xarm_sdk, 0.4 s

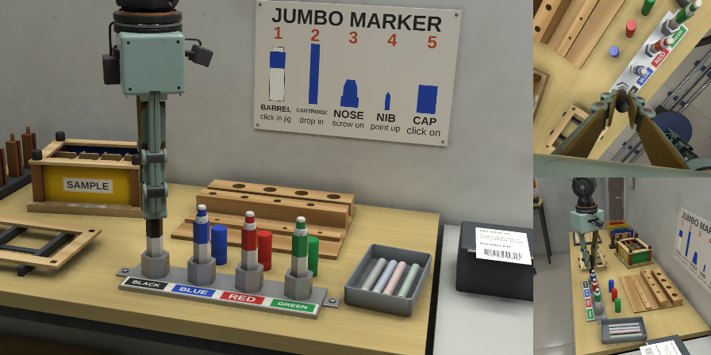R 751 -200 127, 0 0 -100, -87 -49 0, 23. Camera -163 -594 508, 92 23 -33, 25 -97 2
arm.set_servo_cartesian([751.3, -199.7, 127.4, 179.8, 0.0, -61.0])
arm.set_gripper_position(112)

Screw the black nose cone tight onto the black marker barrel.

arm.set_servo_cartesian([751.7, -199.7, 127.4, 180.1, -0.2, -98.8])
arm.set_gripper_position(0)
